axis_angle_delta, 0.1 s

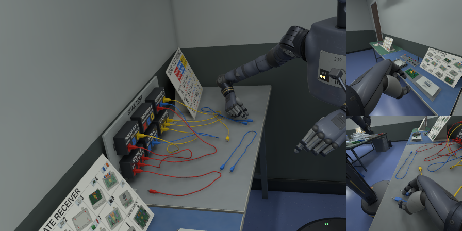R 117 -543 37, -39 54 -75, 81 59 0, 8, tips 15 30 124, 15 63 125, 6 44 73, -10 40 65, -22 39 59. L 533 277 385, 41 -52 -75, -89 -40 -21, 11, tips 15 -28 124, 15 -65 126, 6 -43 74, -10 -40 66, -22 -39 59. Base. Camera 1181 953 953, -37 -82 -43, -87 47 -15

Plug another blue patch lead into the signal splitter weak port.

right position: -0.6 0.9 -1.8; rotation: 0.02 0.00 1.00 1.5; gripper: 1.0; thumb: 0.0 -0.1 0.0; index: 0.0 0.2 0.0; middle: 0.0 0.0 0.0; ring: 0.0 0.0 0.0; little: 0.0 0.0 -0.1
left position: 0.0 0.0 0.0; gripper: 1.1; thumb: 0.0 0.0 0.0; index: 0.0 0.0 0.0; middle: 0.0 0.0 0.0; ring: 0.0 0.0 0.0; little: 0.0 0.0 0.0
base: 0.0 0.0 0.0
